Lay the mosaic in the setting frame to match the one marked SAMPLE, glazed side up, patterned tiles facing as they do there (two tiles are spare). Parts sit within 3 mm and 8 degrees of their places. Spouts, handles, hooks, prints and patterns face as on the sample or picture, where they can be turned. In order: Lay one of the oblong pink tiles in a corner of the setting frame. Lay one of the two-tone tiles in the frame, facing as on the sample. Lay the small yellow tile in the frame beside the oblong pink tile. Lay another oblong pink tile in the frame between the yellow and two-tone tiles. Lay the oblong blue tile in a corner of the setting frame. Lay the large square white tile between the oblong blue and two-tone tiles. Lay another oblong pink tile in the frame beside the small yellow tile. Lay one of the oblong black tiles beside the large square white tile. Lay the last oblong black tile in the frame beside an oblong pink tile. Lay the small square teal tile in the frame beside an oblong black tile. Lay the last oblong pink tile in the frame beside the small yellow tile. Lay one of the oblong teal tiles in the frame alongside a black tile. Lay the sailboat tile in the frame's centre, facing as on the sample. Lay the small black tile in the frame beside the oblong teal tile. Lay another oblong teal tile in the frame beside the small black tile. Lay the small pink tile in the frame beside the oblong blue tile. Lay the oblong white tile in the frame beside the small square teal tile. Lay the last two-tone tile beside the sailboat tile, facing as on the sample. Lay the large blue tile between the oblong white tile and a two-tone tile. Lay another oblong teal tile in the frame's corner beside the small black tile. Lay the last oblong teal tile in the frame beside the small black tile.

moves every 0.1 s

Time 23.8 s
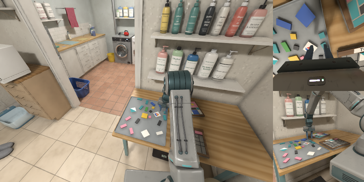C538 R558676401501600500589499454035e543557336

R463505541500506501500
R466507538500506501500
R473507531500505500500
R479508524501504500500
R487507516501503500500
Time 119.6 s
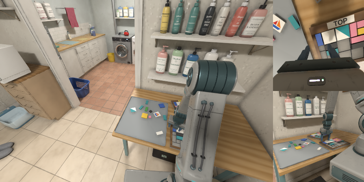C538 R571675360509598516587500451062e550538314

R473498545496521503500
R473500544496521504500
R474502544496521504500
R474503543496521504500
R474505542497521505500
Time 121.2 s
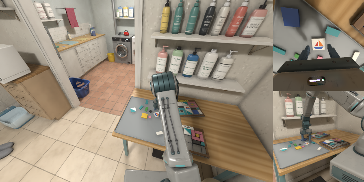C538 R549680398500600500538500408062e529560337

R501510500500503500500
R501513500
R500512500
R500508500
hold
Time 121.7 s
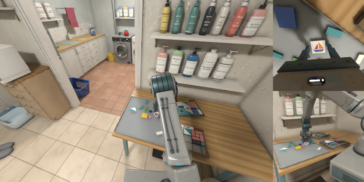C538 R549685398500600500536500407062e529563339

hold
R500500500500500500484
hold
hold
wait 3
R500492500
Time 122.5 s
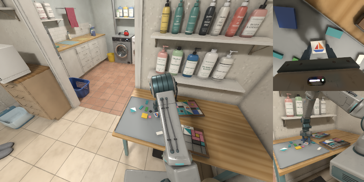C538 R549685398500600500536500407049e529563339

R501485498
R508480490500497500500
R516481480500493500500
R526483470500487500500
R533487462500483500500
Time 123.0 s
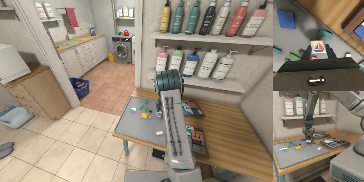C538 R554677391500600500544500410049e534555333

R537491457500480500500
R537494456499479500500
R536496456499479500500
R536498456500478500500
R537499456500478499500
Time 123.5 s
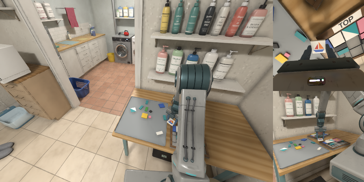C538 R573674369500600500574501432049e549544322

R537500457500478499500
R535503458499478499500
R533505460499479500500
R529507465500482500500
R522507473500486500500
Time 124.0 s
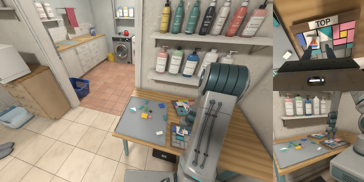C538 R590676349500600500593500464046e564540313

R512505485500492500500
hold
hold
R500494500500500500516
R500490500
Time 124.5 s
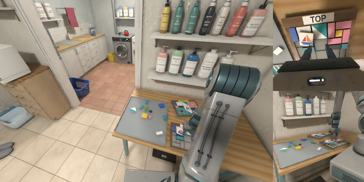C538 R593676345500600500596500470061e567540311

R500489499
R500493500
R500496500
hold
hold
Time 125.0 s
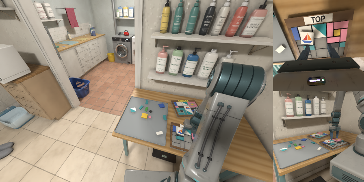C538 R593673345500600501596501470062e566538309

hold
R497499504500501500500
R493498508500503500500
R488498514500505500500
R485498518500506500500
R484499518500506500500
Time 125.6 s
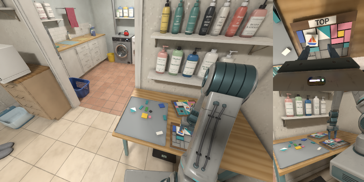C538 R589672350500600500594500465062e562539311

R486501515499505500500
R491503510499503500500
R495504506500502500500
R499503502
hold
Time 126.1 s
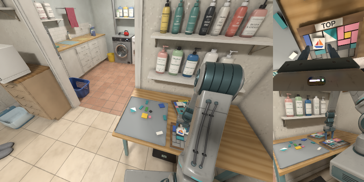C538 R585673355500600500591500460062e559540315

R500501500
hold
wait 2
R500502500500501500500
R500505500500503500500
R501508500500504500500
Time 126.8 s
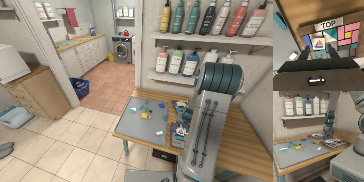C538 R585674355500600500591500458062e560541315

R501510500500504500500
R501510500
R500510500500501500500
R500508500
R500506500
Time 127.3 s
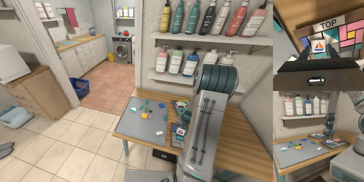C538 R585679355500600500589500455062e561544319

R500503500
R500502500
hold
hold
hold
R500500500500500500483
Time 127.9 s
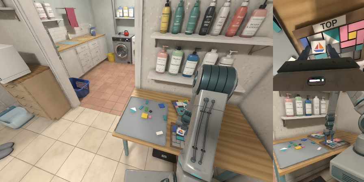C538 R585680355500600500589500455062e562544319

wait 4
R500500500500500500495
hold
hold
R500493500
R502487498
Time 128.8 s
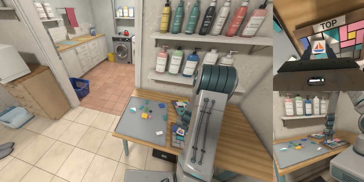C538 R585679355500600500589500455049e561544319

R508485489500496500500
R516489481500492500500
R520497476500489500500
R520504477500488500500
R514508482500490500500
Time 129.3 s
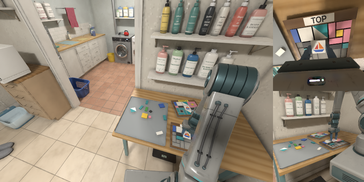C538 R593677345500600500595500469049e566540312

R509508489500494500500
R504506495
R501503498
R500501499
hold
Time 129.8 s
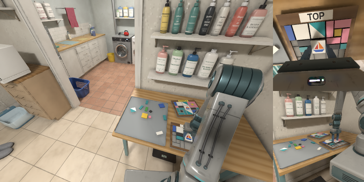C538 R594679343500600500596500472049e570541312

hold
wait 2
R501503500500499500500
R501506500
R501507500
R501506500
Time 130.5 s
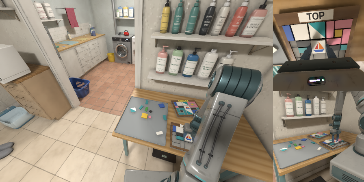C538 R595681343500600500596500473049e571543313

R500504500
R500502500
hold
hold
hold
R500500500500500500510
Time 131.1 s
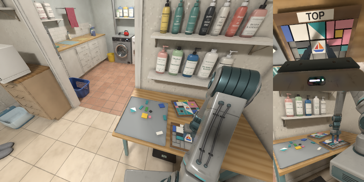C538 R595682343500600500596500473049e571543314

R500500500500500500506
hold
hold
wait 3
R500495500
R498489501500500500478
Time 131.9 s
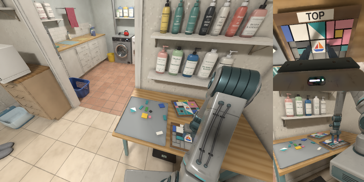C538 R595681343500600500596500473055e571543313

R491486509500501500500
R482487520500503500500
R473490531500506500500
R467493536500508500500
R464496539500509500500
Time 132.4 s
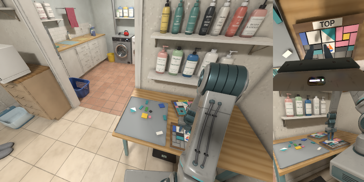C538 R585676354500600500594500466033e561541315

R463497540500510500500
R463498540500510500500
R463499539500510500500
R464500539500510500500
R464501539500510500500
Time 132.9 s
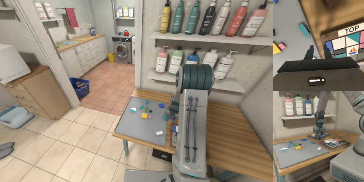C538 R566675374500600499587499450033e547546324

R464502540501511500500
R464502540501511501500
R463503539500510501500
R464504538500510500500
R466506537500510500500
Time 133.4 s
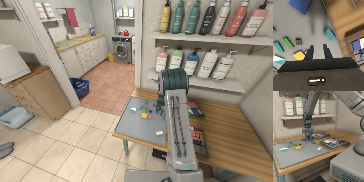C538 R548676394500600499576499435033e534555333

R469507534500510500500
R475508528501508500500
R480508521501506500500
R487507513501504500500
R494506508500503500500
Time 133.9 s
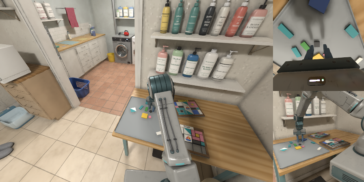C538 R536680407501600500567499425033e526564340

R497504504
hold
hold
hold
hold
R501505499500503500500
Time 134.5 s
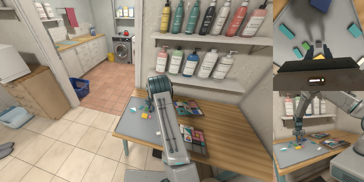C538 R535681408501600500566499425033e526566341

R501509499500505501500
R500512499
R500510500501502500500
R500507500
hold
